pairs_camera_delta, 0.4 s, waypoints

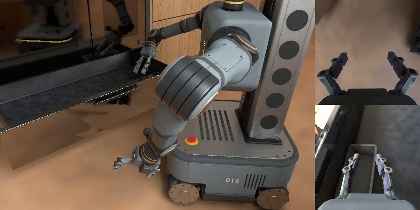R -96 -190 1529, -38 89 -25, -74 -13 66, 48. L -88 225 941, -44 54 72, 90 24 37, 106. Camera 760, 2 -85 -52

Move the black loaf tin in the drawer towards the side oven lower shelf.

R: position x=-2 y=-30 z=-79 rotation rx=-10.6 ry=-8.9 rz=-5.1 | L: position x=+0 y=+0 z=+0 rotation rx=+0.1 ry=+0.0 rz=+0.0
